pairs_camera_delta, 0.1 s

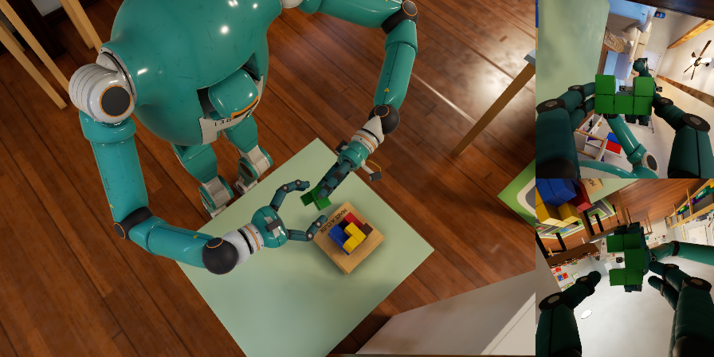R 97 56 867, 82 -42 39, -49 -86 11, 66, tips 0 -42 145, 12 41 146, -12 41 147. L 121 37 892, -65 75 -10, -1 -14 -99, 69, tips 0 42 146, 12 -44 147, -12 -44 146. Base. Camera 1798, -2 -41 -91

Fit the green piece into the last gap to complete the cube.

R: position x=-28 y=+14 z=-12 rotation rx=-3.6 ry=-1.3 rz=-2.1 grip=+1 thumb thumb_x=+0 thumb_y=+0 thumb_z=+0 index index_x=+0 index_y=+0 index_z=+0 middle middle_x=+0 middle_y=+0 middle_z=+0 | L: position x=+8 y=-7 z=+2 rotation rx=+0.9 ry=+2.3 rz=-1.1 grip=-15 thumb thumb_x=+0 thumb_y=-24 thumb_z=-4 index index_x=+0 index_y=+19 index_z=-2 middle middle_x=+0 middle_y=+20 middle_z=-2
